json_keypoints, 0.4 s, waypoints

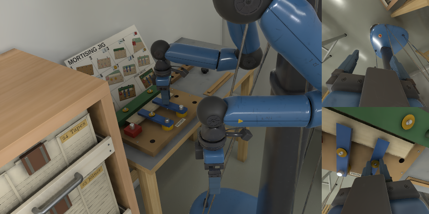R 295 -245 875, 0 0 -100, -8 -100 0, 24. L 139 216 925, 0 0 -100, 0 -100 0, 94. Base. Camera 180 807 1596, 11 -81 -58, -99 -6 -11
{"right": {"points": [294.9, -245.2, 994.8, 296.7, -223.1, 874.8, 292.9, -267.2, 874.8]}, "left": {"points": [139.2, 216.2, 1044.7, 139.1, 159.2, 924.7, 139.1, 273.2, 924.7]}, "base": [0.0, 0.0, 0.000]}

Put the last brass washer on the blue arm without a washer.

{"right": {"points": [294.9, -245.1, 987.4, 296.9, -217.1, 867.4, 292.5, -273.2, 867.4]}, "left": {"points": [139.4, 216.3, 1044.9, 139.4, 159.3, 924.8, 139.4, 273.3, 924.9]}, "base": [0.0, 0.1, 0.000]}
